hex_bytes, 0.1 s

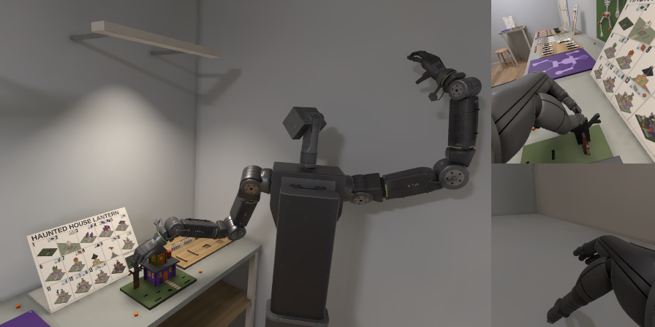R 622 -142 1183, -16 6 99, -45 -89 -2, 81, tips 13 -10 103, 18 89 104, 3 90 105, -11 90 102, -24 88 86. L -412 674 1141, -50 84 20, 48 8 87, 0, tips 14 -32 104, 14 -44 105, 6 -37 56, -8 -35 50, -18 -34 45. Base. Camera 818, 1 21 98, 100 -6 0

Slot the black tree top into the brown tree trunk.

8008008008008008000008008008008008008008008008008008008008008008007DD7FD82F8057F5805FFF800800800800800800800800800800800800800800800800800800
